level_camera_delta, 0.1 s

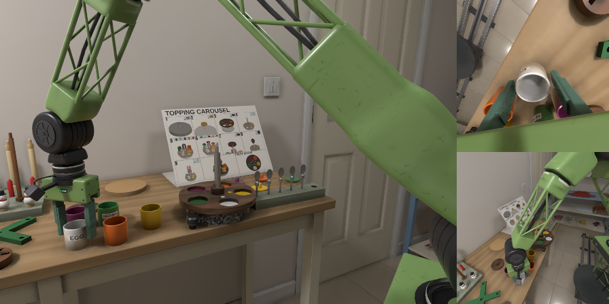R -351 346 645, 0 100 0, -97 0 23, 66. Base. Camera 376, 0 23 97, 100 0 0

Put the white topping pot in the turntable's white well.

R501499499500500500460 B500500500
